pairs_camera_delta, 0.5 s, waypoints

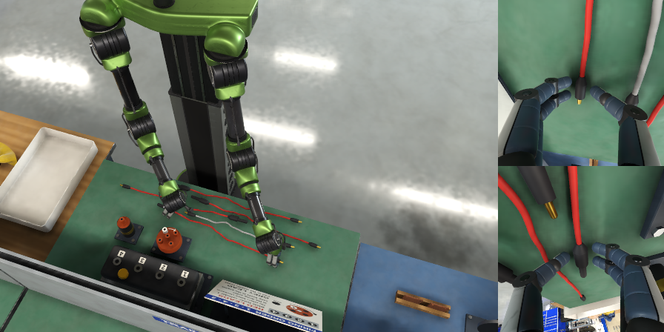R -349 193 2030, -37 45 81, -44 69 -58, 33, tips 0 -25 145, 12 25 146, -12 25 146. L 115 388 1911, 6 67 74, 44 -68 58, 27, tips 0 22 145, 12 -22 147, -12 -22 147. Base. Camera 1852, 0 -52 -85

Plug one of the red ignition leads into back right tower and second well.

R: position x=+0 y=+1 z=+2 rotation rx=-0.5 ry=-0.2 rz=+0.1 grip=+3 thumb thumb_x=+0 thumb_y=-3 thumb_z=+1 index index_x=+0 index_y=+0 index_z=+0 middle middle_x=+0 middle_y=+0 middle_z=+0 | L: position x=-3 y=+1 z=+3 rotation rx=-0.2 ry=-0.2 rz=+0.1 grip=+5 thumb thumb_x=+0 thumb_y=+5 thumb_z=+1 index index_x=+0 index_y=+0 index_z=+0 middle middle_x=+0 middle_y=+0 middle_z=+0 | base forward=+0 left=+0 turn_left=+0.0
